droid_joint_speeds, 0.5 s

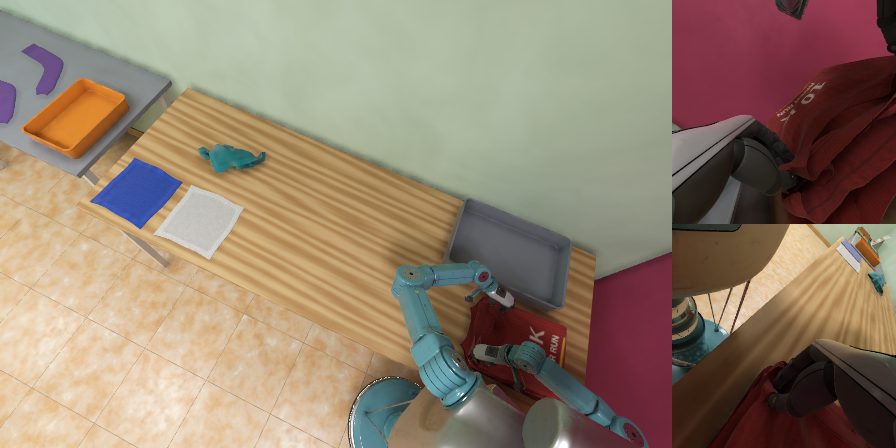R joints 72 1 -92 97 70 -72 -14, 303 92 62, 11 -29 -95, -32 89 -31, 9, tips 15 33 125, 21 56 126, 4 57 125. L joints 49 49 -60 89 106 -41 -58, 505 166 63, 12 -30 -95, -36 88 -32, 11, tips 15 -34 124, 21 -59 126, 4 -60 126. Torso joints 320. Base. Camera -213 437 1296, 35 28 -90, 74 -66 8

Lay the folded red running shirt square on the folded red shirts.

[-0.04, -0.29, 0.00, -0.23, -0.12, -0.38, 0.07, 1.00, -0.001, 0.014, -0.001, 0.000, -0.010, -0.003, 0.000, -0.015, -0.001, -0.34, -0.05, 0.36, -0.15, 0.51, -0.05, -0.68, 1.00, 0.000, -0.011, 0.001, 0.000, 0.010, 0.000, 0.000, 0.016, 0.000, 0.002, 0.000, 0.000, 0.000]
